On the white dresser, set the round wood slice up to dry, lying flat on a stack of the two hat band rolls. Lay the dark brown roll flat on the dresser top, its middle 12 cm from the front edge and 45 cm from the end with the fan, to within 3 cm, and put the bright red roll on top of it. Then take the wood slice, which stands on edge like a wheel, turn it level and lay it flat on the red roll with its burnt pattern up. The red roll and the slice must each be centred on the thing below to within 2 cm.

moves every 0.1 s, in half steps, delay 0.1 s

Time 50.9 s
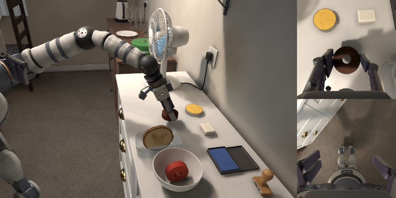C531 R411571368500600500445500416120e358539335 L528629440545589504510500401065e444565464

L430506546502542502500
L433514542502540502500e461538615
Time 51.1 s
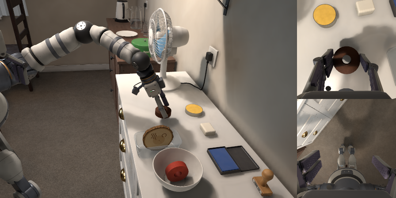C531 R411571368500600500445500416120e358539335 L521629444545589498496499400065e440562477

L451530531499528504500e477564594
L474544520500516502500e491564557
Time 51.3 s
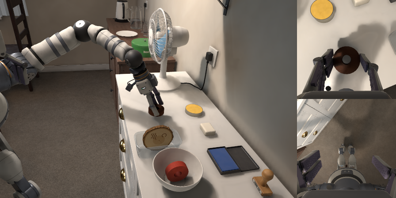C531 R411571368500600500445500416120e358539335 L514631448544589492483500402065e435565488

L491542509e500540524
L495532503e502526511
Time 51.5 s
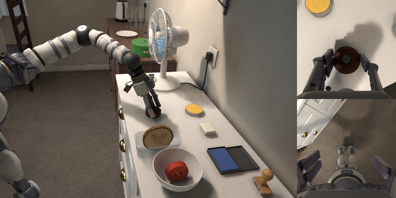C531 R411571368500600500445500416120e358539336 L512635450543590490478499402065e434571495

hold
L500508502
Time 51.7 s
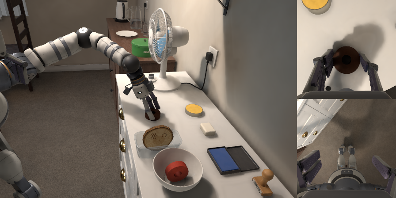C531 R411571368500600500445500416120e358539336 L512638450543590490478500402065e434574496

hold
hold
L500502500500500500524
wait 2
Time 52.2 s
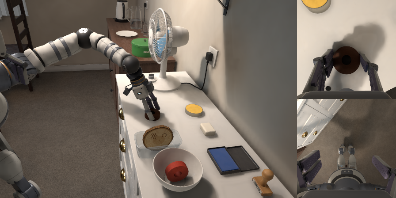C531 R411571368500600500445500416120e358539336 L512638450543590491478500402065e435574496

hold
hold
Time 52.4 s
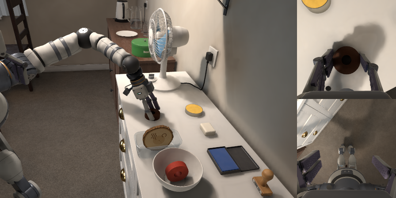C531 R411571368500600500445500416120e358539336 L512638450543590491478500402067e435574496

hold
hold
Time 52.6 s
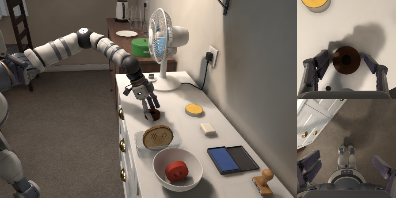C531 R411571368500600500445500416120e358540336 L512638450543590491478500402089e435574496

hold
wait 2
L500482500e499506504
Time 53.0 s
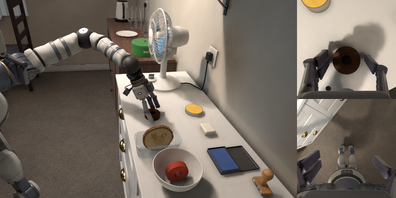C531 R411571368500600500445500416120e358539336 L512638450543590490478500402089e435575496

L500464498e497504506
L500442488e500500500
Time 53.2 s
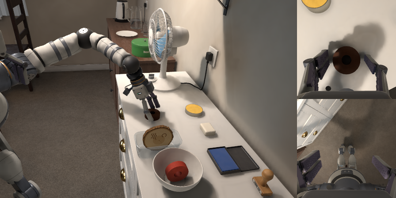C531 R411571368500600500445500416120e358540336 L512637450543590490478500402089e435575496

L498428471499498496496e506494491
L496424447499496492500e511490480
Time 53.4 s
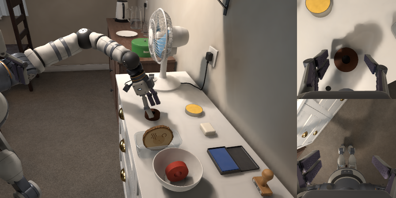C531 R411571368500600500445500416120e358539336 L512632449543590490478500402089e434575497

L496426426500494490492e518486466
L494430412500492488500e526484451
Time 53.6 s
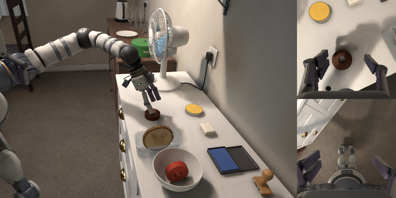C531 R411572368500600500445500416120e358540336 L512624444546588490480500402089e435574495

L493434406498492486496e523474445
L493438402498492486500e518462438
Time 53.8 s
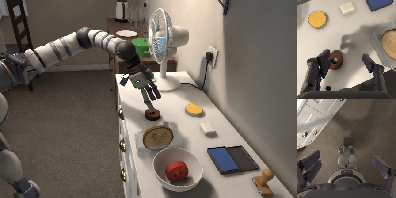C531 R411571368500600500445500416120e358540336 L511617436549587492483501402081e438572490

L494442400498492486496
L492452395496492485500
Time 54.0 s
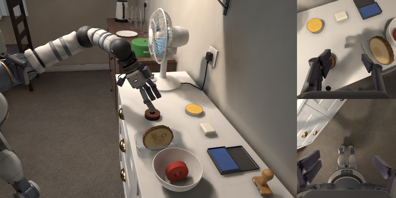C531 R411571368500600500445500416120e358539336 L510610426554584493486501401077e440569484

L491464391497492483495
L491478389497492483500
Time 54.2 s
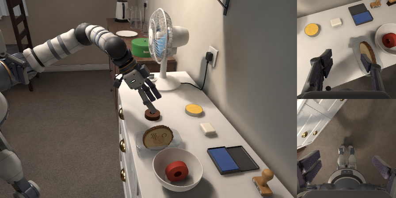C531 R411571368500600500445500416120e358539336 L510605415558581494489501401073e441564476

L492490387499490482496e508482402
L492508387499490482500
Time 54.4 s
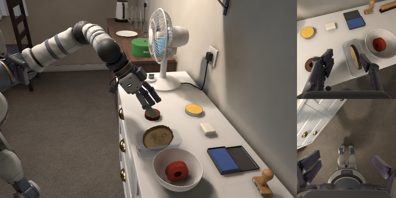C531 R411571368500600500445500416120e358539336 L509602404563578496492501400068e442560467

L492522387497492483496
L491532389497492483500
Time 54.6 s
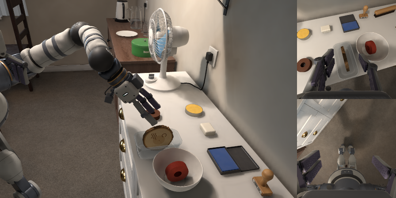C531 R411571368500600500445500416120e358539336 L508603393568574498496501400063e442560456

L495536394497492483497
L503542403499492484500
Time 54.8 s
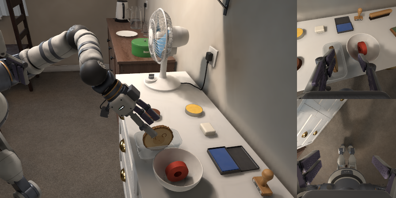C531 R411571368500600500445500416120e358539336 L507605382571570500499500400059e442560445

L513546417498494486500e491546407
L524542449e498546439
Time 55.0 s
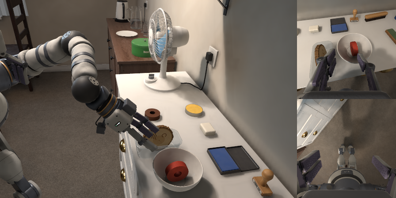C531 R411571368500600500445500416120e358539336 L507610371575566502503500400056e441563433

L527532480499500496500e504536474
L523514498
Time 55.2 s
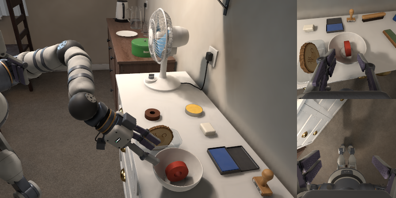C531 R411572368500600500445500416120e358540336 L509614365577564503504500400056e440568426

hold
hold
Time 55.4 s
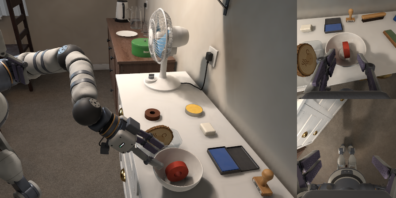C531 R411571368500600500445500416120e358539336 L511616364577563503504499400056e440570424

hold
hold
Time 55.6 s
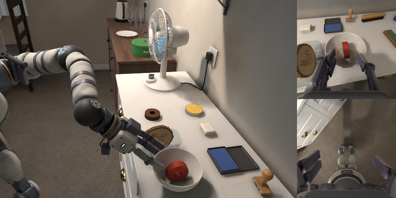C531 R411571368500600500445500416120e358539335 L511616364578563502504499400056e441571424

hold
L508508501
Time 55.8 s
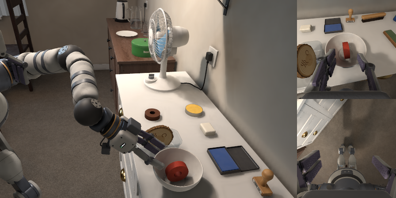C531 R411571368500600500445500416120e358539335 L512616364578563502504499400056e441570425

L518516501
L530524501500498500500
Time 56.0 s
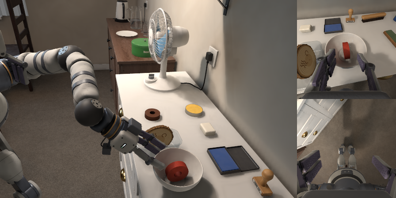C531 R411571368500600500445500416120e358539335 L513617365578563502504499400056e441571425

L534528501
L534528501
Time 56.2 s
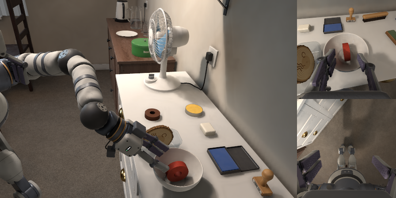C531 R411571368500600500445500416120e358539336 L516620365577563503505499400056e441573423

L530524501
L524520500
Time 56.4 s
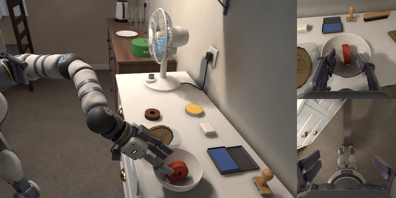C531 R411571368500600500445500416120e358539336 L519622365577563503505499400056e441576421

L518516501
hold
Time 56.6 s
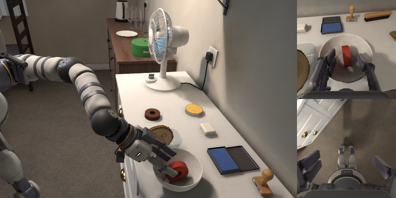C531 R411571368500600500445500416120e358539336 L522624365577563503505499400056e441579420

L504502501
hold
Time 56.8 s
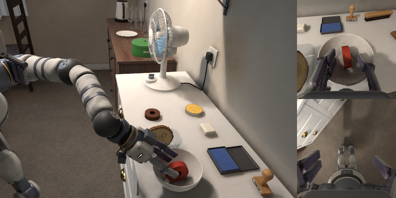C531 R411571368500600500445500416120e358539336 L522625365578563503505499400056e441580419

L500502500500500500460
L500502500500500500460
L500500500500500500460
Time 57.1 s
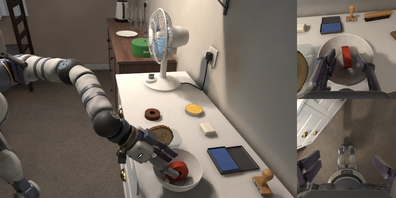C531 R411571368500600500445500416120e358539336 L522625365578563503505499400056e441580419

L500500500500500500460
L500500500500500500463
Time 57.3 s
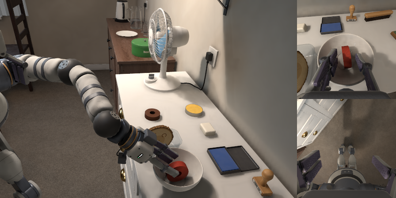C531 R411571368500600500445500416120e358539336 L522625365578563503505499400036e441580419

hold
hold
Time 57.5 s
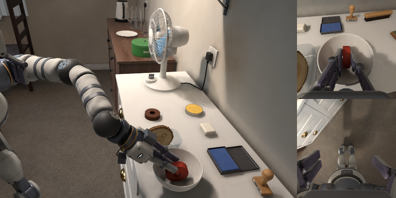C531 R411571368500600500445500416120e358539336 L522625365578563503505499400019e441580419

hold
L500498500
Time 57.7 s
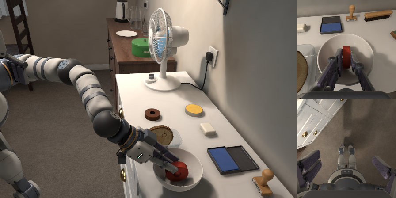C531 R411571368500600500445500416120e358539336 L522625365578563503505499400019e441580419

L500490500
L500478500
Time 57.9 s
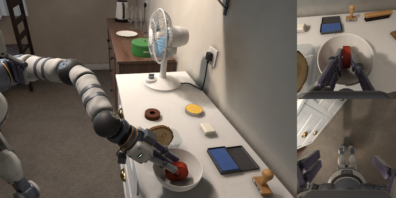C531 R411571368500600500445500416120e358539336 L522625365578563503505499400019e441580419

L494460499
L488448498
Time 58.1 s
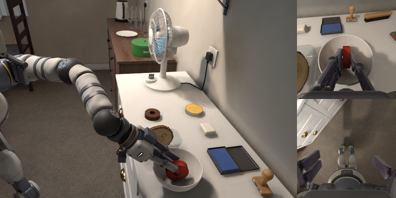C531 R411571368500600500445500416120e358539336 L522623365578563503505499400019e441579419

L486438500
L486440500
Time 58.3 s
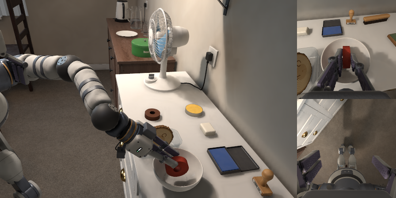C531 R411571368500600500445500416120e358539336 L521618365578563503505499400019e440576420

L488450500
L490466498
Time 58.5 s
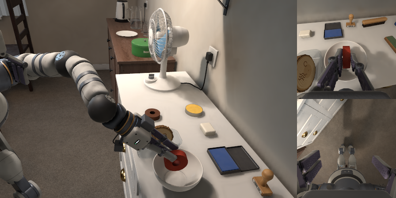C531 R411571368500600500445500416120e358539336 L520612365578563503505499400019e439573420

L496482499
hold
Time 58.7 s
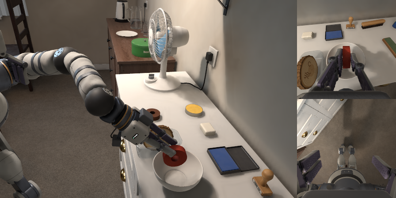C531 R411571368500600500445500416120e358539336 L519608365578563503505499400019e439571420

hold
hold
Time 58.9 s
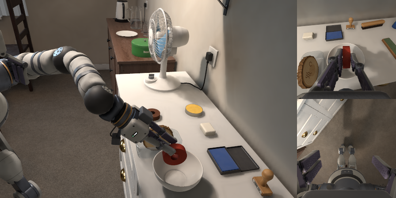C531 R411571368500600500445500416120e358539336 L519607365578563503505499400019e438570420

L498492512508500501500
L496484528516500503500e502494512
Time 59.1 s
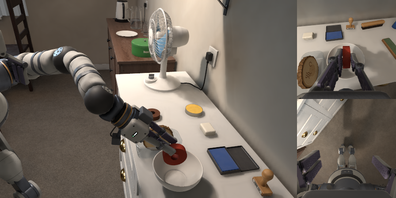C531 R411571368500600500445500416120e358539336 L519607365578563503505499400019e438570420

L492472547523500506500
L490466561531502507500
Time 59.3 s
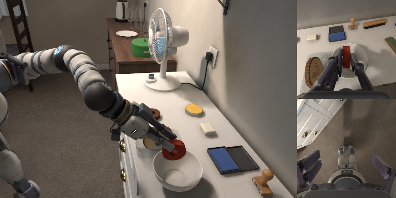C531 R411571368500600500445500416120e358539336 L518605368577564507504506400019e438569421

L489458569537502508500
L486462573539500508500
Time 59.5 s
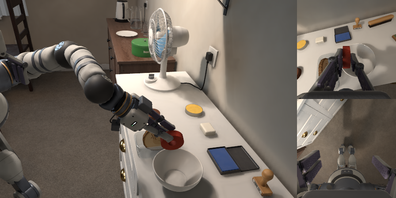C531 R411571368500600500445500416120e358540336 L517601375576564513503517402019e439567424

L486468573539500508500
L488474573541500509500
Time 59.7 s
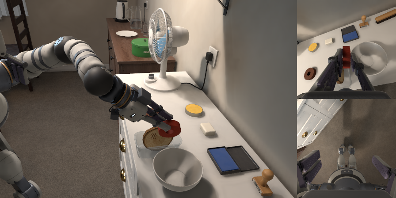C531 R411571368500600500445500416120e358540336 L516597382574564522502530405019e438564426

L488480573541500509500
L488486573539500508500
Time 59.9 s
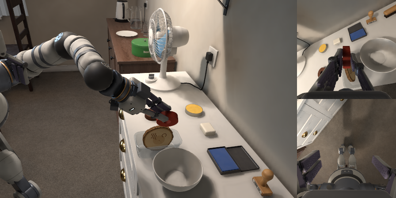C531 R411571368500600500445500416120e358540336 L515595389572562530500543410019e438561429

L488494573539500508500e505490529
L488502573539500508500
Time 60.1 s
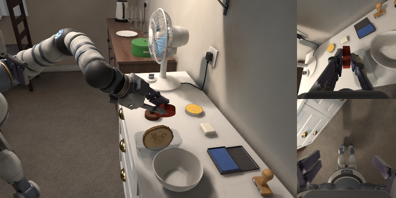C531 R411571368500600500445500416120e358540336 L513594396571559537499554416019e438559432

L488514573541498509500
L488522573539498508500
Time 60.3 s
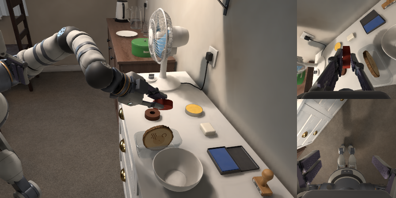C531 R411571368500600500445500416120e358540336 L512594403570556545497565424019e439558435

L489534571539500508500
L489546571539500508500
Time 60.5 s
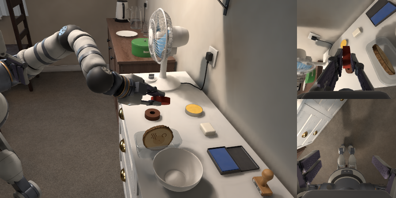C531 R411571368500600500445500416120e358540336 L511597410569551552495575434019e439558438

L488560573539500508500
L489570571539500508500e519526519
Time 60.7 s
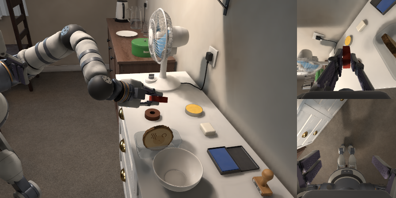C531 R411571368500600500445500416120e358540336 L510602418568545559493583445019e440558441

L489576571539500508500
L489578569537500508500
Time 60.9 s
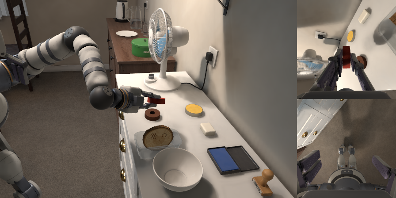C531 R411571368500600500445500416120e358540336 L509609425567538564490590457019e441560443

L489578567535500510500
L491576559531500507500
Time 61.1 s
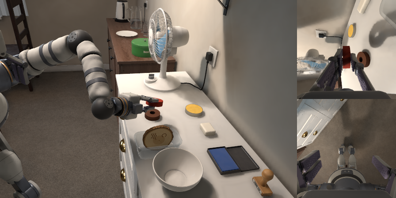C531 R411571368500600500445500416120e358540336 L508617432566531568488594469019e443563444

L494572539521500505500e518544491
L497562518510500504500e516544488
